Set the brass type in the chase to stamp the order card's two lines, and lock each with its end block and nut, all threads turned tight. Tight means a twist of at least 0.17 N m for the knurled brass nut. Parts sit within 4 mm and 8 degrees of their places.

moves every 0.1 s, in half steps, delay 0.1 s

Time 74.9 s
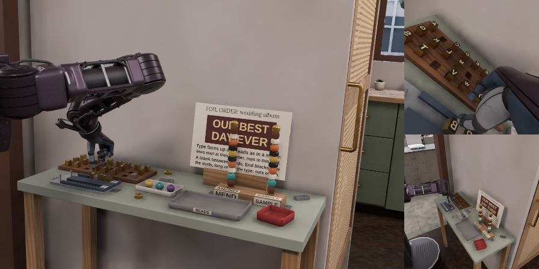C512 R427601597500600499540501591014t513521605i513558605m506537562r492534555l482533550e466527540

R537498621
R532508607502498501500
R525520582
R514522552
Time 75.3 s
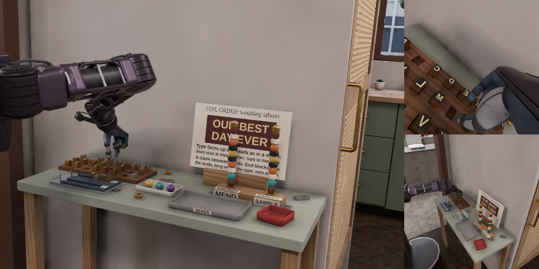C512 R434601620500600499539501592014t513521605i513558605m506537562r492534555l482533550e459528547

R506514523
hold
R498500499
hold
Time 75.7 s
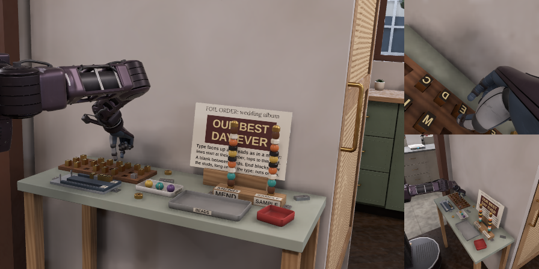C512 R436604627500600500539500592014t513521605i513558605m506537562r492534555l482533550e456532550

hold
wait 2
R499510498
R501524498500502500500
R500530500e498530501
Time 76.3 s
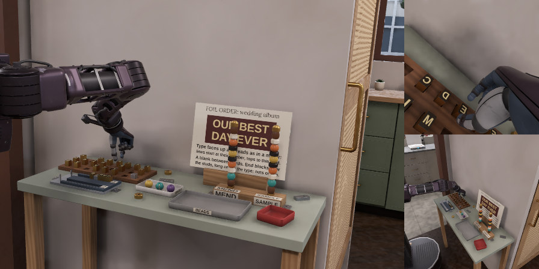C512 R436604627500600500539500592014t513521605i513558605m506537562r492534555l482533550e456533550

R500524500e500528500
Re503518497
hold
hold
